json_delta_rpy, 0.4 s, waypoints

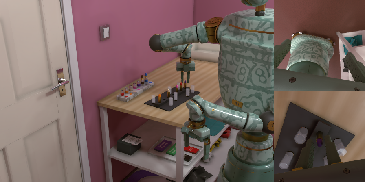R -40 -568 69, 1 0 -100, -83 55 0, 23. L 385 -5 17, 0 0 -100, 0 -100 0, 110. Base. Camera 1239 897 801, -49 -78 -38, -84 55 -4

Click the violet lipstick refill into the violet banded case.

{"right": {"position": {"x": 0.3, "y": -0.2, "z": -9.4}}, "left": {"position": {"x": 0.0, "y": 0.1, "z": 0.0}}, "base": {"forward": 0.1, "left": -0.1, "turn_left": 0.0}}
